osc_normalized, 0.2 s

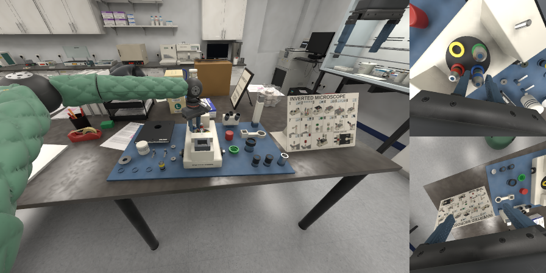R 678 -528 1377, 0 0 -100, 0 100 0, 110. L 760 33 1017, -1 0 -100, -60 80 1, 35. Base. Head -1 36. Camera 150 -6 1416, 80 -2 -60, -3 -100 0

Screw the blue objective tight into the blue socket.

[0.000, 0.000, 0.000, 0.000, 0.000, 0.000, -1.00, 0.000, 0.000, 0.003, 0.002, -0.012, 0.321, 0.37, 0.000, 0.000, 0.000, 0.000, 0.000]
